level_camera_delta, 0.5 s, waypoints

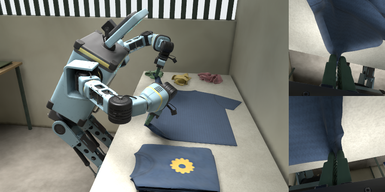R 20 661 1129, -47 88 7, -14 0 -99, 3. L 86 568 1605, -30 95 5, -13 1 -99, 5. Base. Camera 1540, 0 41 91, 100 0 0

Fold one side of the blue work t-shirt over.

R489512501500500502497 L485514502501500503502 B500500500
